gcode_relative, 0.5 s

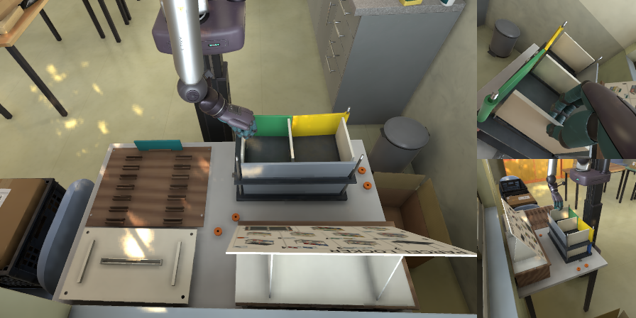R 356 171 247, 2 3 -100, -4 100 3, 3, tips 15 39 124, 23 57 125, 6 56 125, -10 43 56, -22 41 51. Base. Camera 921 216 917, -57 -7 -82, -3 100 -6

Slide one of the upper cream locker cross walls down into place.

G91 G1 X2.5 Y0.1 Z-9.9 A0.7 B-0.5 C0.7 S0.0
